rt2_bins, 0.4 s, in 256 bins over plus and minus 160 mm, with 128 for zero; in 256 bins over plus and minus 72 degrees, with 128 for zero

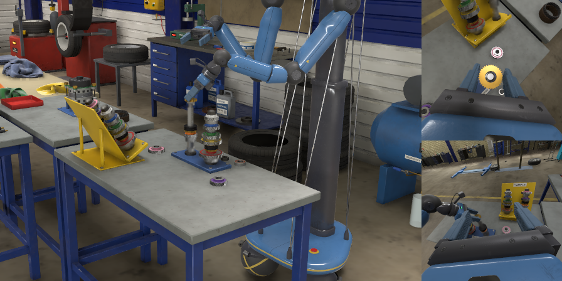R 460 -356 494, 91 28 -31, 30 -95 0, 94. L 600 -186 284, 37 -51 -78, -81 -59 0, 52. Base. Camera 2038 1685 815, -61 -73 -30, -77 64 1

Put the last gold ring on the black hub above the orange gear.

0 128 128 128 128 128 128 0 128 127 116 128 128 128 141 128 128 128
